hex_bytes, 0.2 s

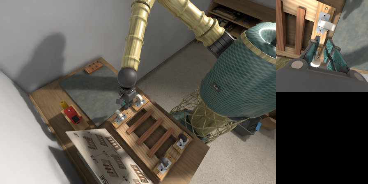R -15 656 375, -1 100 -1, -70 0 71, 23. Base. Camera 1652, 6 81 58, 100 -8 0

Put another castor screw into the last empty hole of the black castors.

737AC78378037F67DECB0800800800
